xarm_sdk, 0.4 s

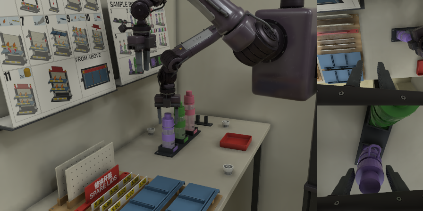R 556 8 147, 0 0 -100, -85 -52 0, 61. L 515 205 421, 1 0 -100, 4 -100 0, 28. Base. Camera -309 1111 632, 61 -74 -28, -77 -63 -3
right.set_servo_cartesian([556.3, 7.7, 146.7, 179.9, 0.0, -58.4])
right.set_gripper_position(474)
left.set_servo_cartesian([515.1, 204.9, 421.0, 179.9, -0.3, 2.1])
left.set_gripper_position(219)
base.move(0.0, 0.0, 0.0)

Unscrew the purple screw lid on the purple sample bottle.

right.set_servo_cartesian([556.6, 7.4, 146.1, 179.8, -0.1, -109.6])
left.set_servo_cartesian([515.5, 204.3, 421.1, 179.9, -0.3, 2.0])
base.move(0.1, 0.0, 0.0)
